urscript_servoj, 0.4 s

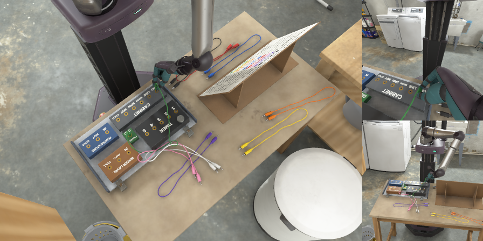R joints -58 82 -36 102 -144 -62 10, 287 29 71, 3 -58 -81, -100 -3 -1, 0, tips 12 35 126, 16 57 127, 6 45 66, -10 42 59, -21 41 53. Torso joints 866. Base. Camera 845 -233 1149, -33 21 -92, 63 77 -5
servoj([-1.0202, 1.4302, -0.6204, 1.7819, -2.5153, -1.0812, 0.1776])
rq_move(255)
set_thumb([0.012, 0.035, 0.126])
set_index([0.016, 0.057, 0.127])
set_middle([0.006, 0.045, 0.066])
set_ring([-0.010, 0.042, 0.059])
set_little([-0.021, 0.041, 0.053])
set_torso([0.866])
set_base([0.000, 0.000, 0.0000])

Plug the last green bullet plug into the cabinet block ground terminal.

servoj([-1.0181, 1.3949, -0.6089, 1.8472, -2.4626, -0.9769, 0.1460])
set_thumb([0.014, 0.048, 0.123])
set_index([0.018, 0.045, 0.123])
set_middle([0.007, 0.045, 0.065])
